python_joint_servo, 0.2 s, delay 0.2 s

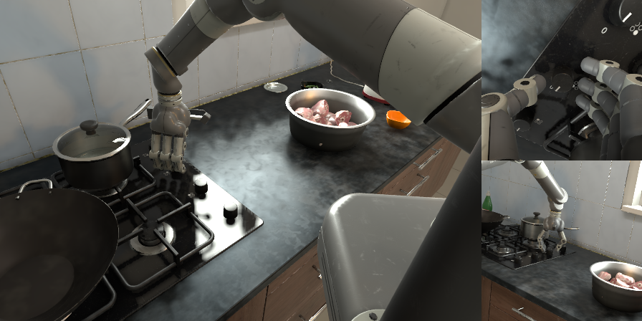R joints -43 66 2 62 -19 61 -143, 566 487 46, 0 0 -100, -99 14 0, 46, tips 0 -35 175, 30 34 178, 0 34 177, -30 34 178. Torso joints 883. Camera -184 291 586, 81 1 -58, 5 -100 4
arm.servo_j([-0.750, 1.146, 0.032, 1.085, -0.328, 1.071, -2.499])
arm.gripper.move(0.046)
arm.move_thumb(0.000, -0.035, 0.175)
arm.move_index(0.030, 0.034, 0.178)
arm.move_middle(0.000, 0.034, 0.177)
arm.move_ring(-0.030, 0.034, 0.178)
torso.move(0.883)

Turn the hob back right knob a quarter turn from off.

arm.servo_j([-0.749, 1.169, 0.035, 1.076, -0.327, 1.051, -2.490])
arm.gripper.move(0.049)
arm.move_thumb(0.000, -0.037, 0.175)
arm.move_index(0.030, 0.035, 0.178)
arm.move_middle(0.000, 0.035, 0.178)
arm.move_ring(-0.030, 0.035, 0.178)
